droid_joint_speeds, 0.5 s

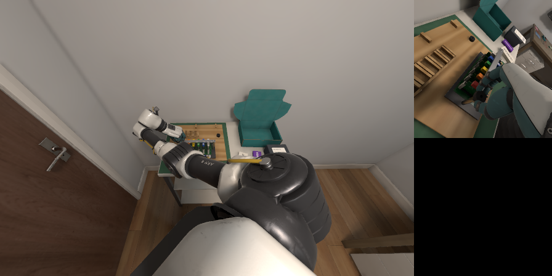R joints 48 0 36 -30 -107 126, 528 -329 123, 0 0 -100, -63 -78 0, 17, tips 15 30 124, 23 61 125, 6 63 125, -10 43 56, -22 42 51. Torso joints 456. Base. Head -47 49. Camera 47 -61 753, 44 -48 -76, -74 -68 0

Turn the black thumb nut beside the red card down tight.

[-0.61, -0.02, 1.03, -0.25, 0.51, -1.50, 0.73, -0.003, -0.050, 0.015, 0.004, 0.027, 0.007, 0.001, 0.033, 0.011, 0.000, 0.000, 0.000, 0.000, 0.000, 0.000, 0.000, 0.000, 0.000, 0.000, 0.00, 0.00]
